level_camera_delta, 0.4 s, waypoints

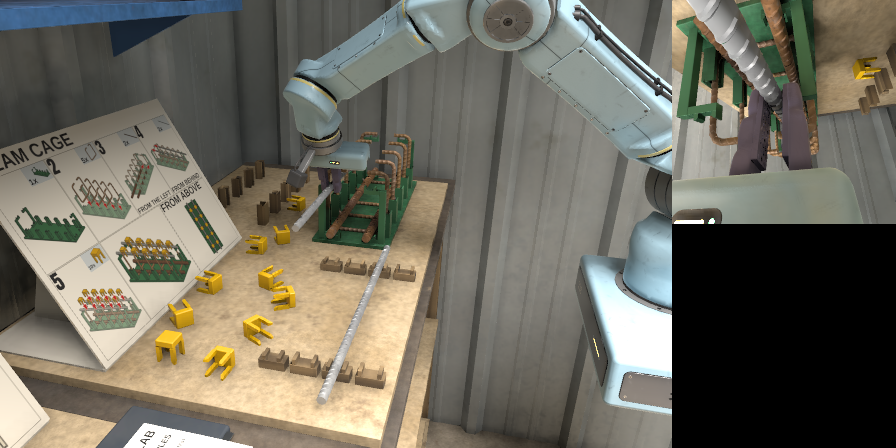R -13 329 963, 10 93 36, -96 0 27, 11. Base. Camera 468, 0 39 92, 100 0 0

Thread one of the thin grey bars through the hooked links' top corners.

R501500500500500500513
